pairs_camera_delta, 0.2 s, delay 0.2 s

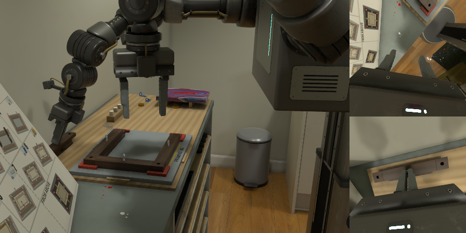R -339 64 1121, -40 84 37, 20 -31 93, 4. L -60 -12 773, -1 95 32, 97 -7 21, 62. Base. Camera 472, 1 -95 -32

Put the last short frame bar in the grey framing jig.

R: position x=+43 y=-37 z=+3 rotation rx=-1.8 ry=+14.6 rz=+1.5 grip=-4 | L: position x=+0 y=+0 z=+0
